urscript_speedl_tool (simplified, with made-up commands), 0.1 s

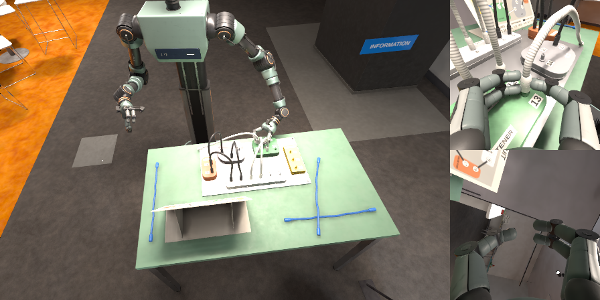R -449 766 755, 39 1 -92, 37 -92 15, 23, tips 0 -20 129, 12 19 131, -12 20 131. L 144 1110 936, -68 36 -64, -68 2 73, 11, tips 0 15 129, 12 -13 130, -12 -13 130. Base. Camera 1188, -3 78 62, 100 4 0

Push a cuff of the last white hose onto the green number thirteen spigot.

right: speedl(in_tool([-0.002, 0.000, -0.004, 0.00, 0.00, 0.00]), a=5)
right: rq_move(209)
right: set_thumb([0.000, 0.000, 0.000])
right: set_index([0.000, 0.000, 0.000])
right: set_middle([0.000, 0.000, 0.000])
left: speedl(in_tool([-0.041, 0.002, 0.014, 0.00, 0.00, 0.00]), a=5)
left: rq_move(255)
left: set_thumb([0.000, -0.014, -0.005])
left: set_index([0.000, 0.013, -0.010])
left: set_middle([0.000, 0.014, -0.009])
set_base([0.000, 0.000, 0.00])
